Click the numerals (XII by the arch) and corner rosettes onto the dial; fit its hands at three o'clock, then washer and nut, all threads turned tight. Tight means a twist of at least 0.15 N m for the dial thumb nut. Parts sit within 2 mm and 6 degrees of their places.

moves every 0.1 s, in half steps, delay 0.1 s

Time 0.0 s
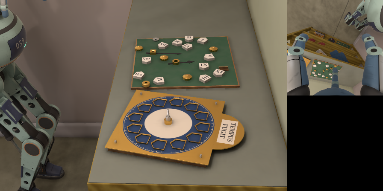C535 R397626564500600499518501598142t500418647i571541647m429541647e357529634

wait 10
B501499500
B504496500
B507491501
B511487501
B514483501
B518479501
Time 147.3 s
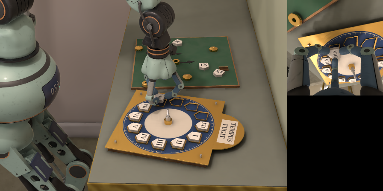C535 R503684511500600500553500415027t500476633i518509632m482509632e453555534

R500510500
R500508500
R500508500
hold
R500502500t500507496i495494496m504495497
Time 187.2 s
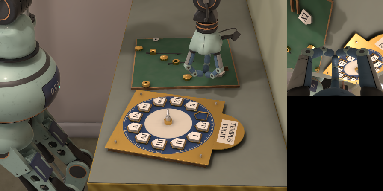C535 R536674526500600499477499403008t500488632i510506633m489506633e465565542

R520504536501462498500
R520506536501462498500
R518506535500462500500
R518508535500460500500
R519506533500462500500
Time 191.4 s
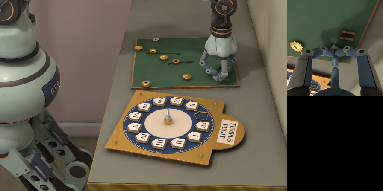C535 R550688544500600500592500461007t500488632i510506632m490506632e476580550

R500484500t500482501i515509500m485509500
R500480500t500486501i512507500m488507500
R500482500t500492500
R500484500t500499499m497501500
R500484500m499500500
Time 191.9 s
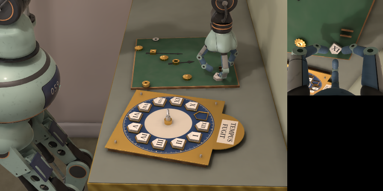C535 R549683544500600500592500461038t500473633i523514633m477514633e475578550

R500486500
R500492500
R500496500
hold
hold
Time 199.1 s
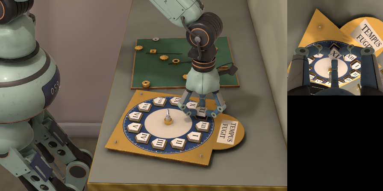C535 R531684493500600500488500401027t500478632i518510632m480510632e466574525

R502508501500496500500
R500506500
R500506500
hold
R500502500t500504498i492497496m508496496
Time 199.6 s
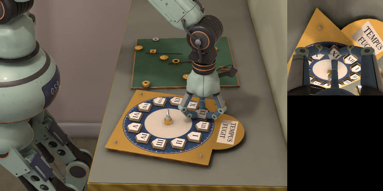C535 R531686493500600500490500400027t500478632i518510632m480510632e467575525

Rt500501500i497499499m503499499
Rt500499500i501500500m499500500
Rt500497500i503501500m498501500
Rm498501500
hold
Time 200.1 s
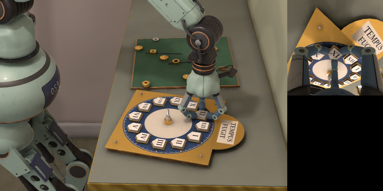C535 R531686493500600500490500400032t500475632i520511632m478511632e467575525

Ri501501500
Ri501501500m500501500
Ri501501500
Rm500501500
Rm500501500
hold
R500496500
R500490500
R499486502
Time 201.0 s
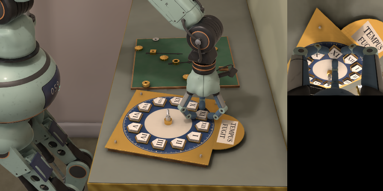C535 R531685493500600500490500400034t500475632i522512632m478512632e467575525

R497488501
R497494501
hold
hold
Rt500506500i495498500m505497500
Rt500512500i490495500m510494500
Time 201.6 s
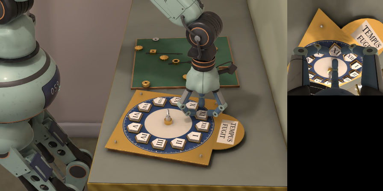C535 R531684493500600500490500400032t500476632i521512632m479512632e466573525

Ri490494500m510494500
Rt500499500i499499499m501500499
Rt500501499i496498497m505498497
Rt500502500i497499500m503499500
Rt500503501
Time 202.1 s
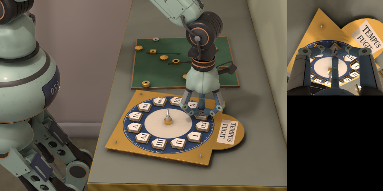C535 R531684493500600500490500400013t500485632i512507631m488507631e466573525

Rt500501501i500500501m499500501
Rt500503499i497498498m504498498
Rt500502500i499499500m501499500
Rt500502498i497498498m503498498
Rt500499500i501501501m499500501
Rt500500501i501501501
R500504500
R500508500
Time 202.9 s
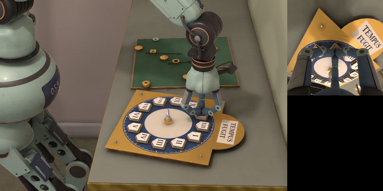C535 R531684493500600500490500400008t500487632i510506632m490505632e466574525

R500510500
R500512500
R500516500
R500524500i500500501
R500532500
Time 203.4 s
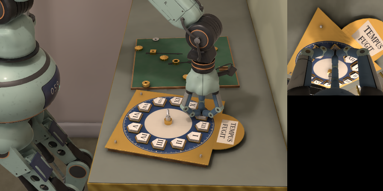C535 R531685493500600500490500400008t500488631i510506631m490506631e467575525

R500538500t500500501i499499500m501500500
R500542500t500503499i496497498m505498498
R500544500t500505498i493495496m508496496
Rt500506499i493495497m508495497
R498538499t500504501
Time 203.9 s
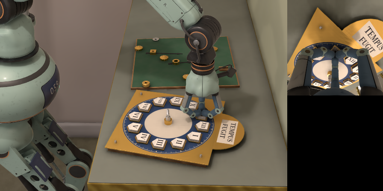C535 R531687493501600499490499400001t500491627i507505627m492503626e467575525

hold
hold
R498524499t500502502i496497500m504499500
R498508499t500499504i500499503m500501503
R498492499t500495505i505502505m495504505
R497476501t500489505i510505505m489507505
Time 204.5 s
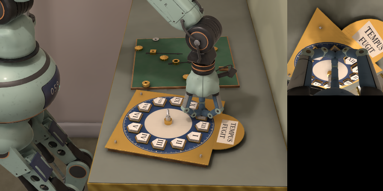C535 R531686493500600500490500400002t500490630i508505629m492504629e467575525

R499466508t500482503i516509503m486509503
R498468516500498500500t500487502i511506502m489507502
R495476533500496500500t500494500
R495482550500496500500i502501500
R492488568500494500500
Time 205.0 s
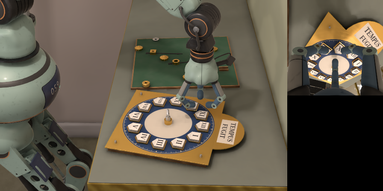C535 R530679500500600500492500400035t500474633i522512633m478513633e464568530

R490492584502492501500
R488496599502490501500
R489500603500490500500
R488504605500490500500
R488506601500490500500
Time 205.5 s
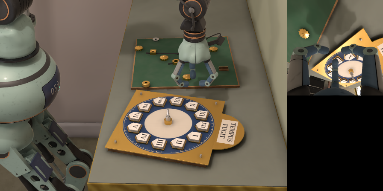C535 R527678527501600500501500400035t500474633i522513633m478513633e462561542

R488508588502492501500
R491508576502492501500
R494510558
R494508541500496500500
R496508520
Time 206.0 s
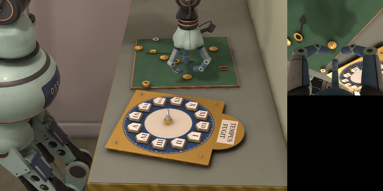C535 R525680545500600500507500400035t500474633i522513633m478513633e461559551

R499506508
hold
hold
R500500500
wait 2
R502510501500494500500
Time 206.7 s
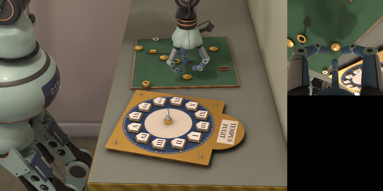C535 R525681546500600500507500400035t500474633i522513633m478513633e462559551

R502520501500486500500
R500528500500478500500
R501528498500476500500
R501528498500484500500
R500524500500492500500
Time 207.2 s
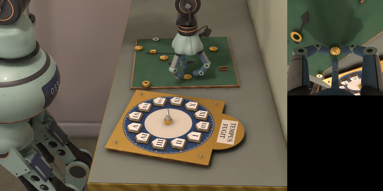C535 R525688546500600500524500403035t500474633i522513633m478513633e465563551

R500516500
R500510500
hold
hold
Rt500506500i496498500m504497500
hold
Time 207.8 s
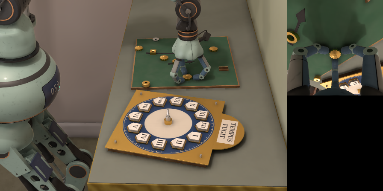C535 R525690546500600500525500403035t500474633i522513633m478513633e466564551

Rt500505500i496498500m505497500
Rt500503500i496497500m505498500
Rt500498500i496497500m501500500
Rt500500499i498499498m503498498
Rt500504497i493497495m507496495
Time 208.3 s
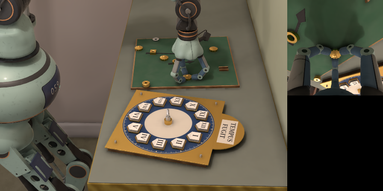C535 R525690546500600500525500403025t500479633i517509633m482510633e466564551

Rt500507496i492496494m510495493
Rt500506497m509495495
R500496500
R500492500m508495496
R500488500
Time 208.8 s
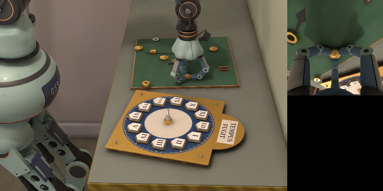C535 R525689546500600500525500403022t500481632i517509632m484509632e466564551

R500484500
R500482500
R500482500
R500484500
R500490500
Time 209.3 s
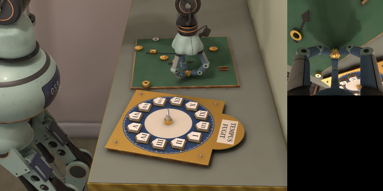C535 R525685546500600500525500403022t500480632i517509632m484508632e464561551

R500496500
hold
hold
R503496493
R507492483500504500500
R515488467502506501500
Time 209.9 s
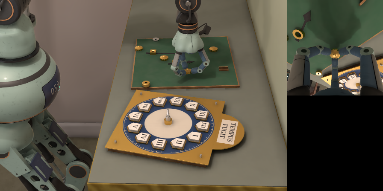C535 R525684545500600500525500403022t500480632i517509632m484508632e463561550

R522488451502508501500
R530490430500512500500
R537492418498516499500
R540496412500516500500
R539500408500516500500
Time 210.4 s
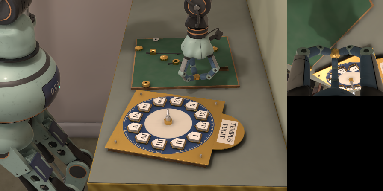C535 R533681528500600500514500401022t500480632i517509632m484508632e466567541

R535502417498516499500
R532504427498514499500
R524506445500510500500
R518508460500508500500
R512508477
